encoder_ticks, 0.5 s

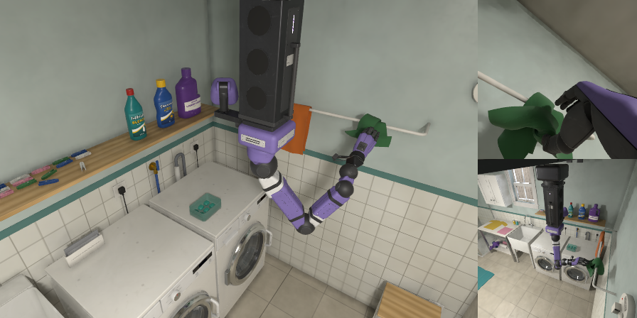R joints 150 27 128 -49 -15 60, -286 -452 1416, 2 -99 -16, -15 -16 98, 60, tips 15 10 122, 21 85 123, 4 85 123, -12 86 120, -28 87 105. Torso joints 588. Base. Camera -503 897 2027, 49 -70 -51, -82 -57 0
3758,2360,3499,1487,1877,2736,60,15,10,122,21,85,123,4,85,123,-12,86,120,-28,87,105,588,0,0,2048

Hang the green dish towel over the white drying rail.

3763,2332,3505,1497,1892,2720,61,15,10,123,21,85,123,4,85,123,-13,86,120,-28,87,105,588,0,0,2048
